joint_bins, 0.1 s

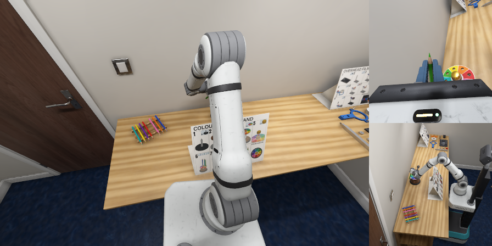R joints -7 37 107 -97 62 -15, 679 -116 277, 47 -82 -32, -86 -35 -37, 10. Torso joints 559. Base. Camera -1 145 784, 62 -4 -78, -7 -100 0

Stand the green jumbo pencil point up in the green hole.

132 132 127 116 133 126 1 128 128 128 128
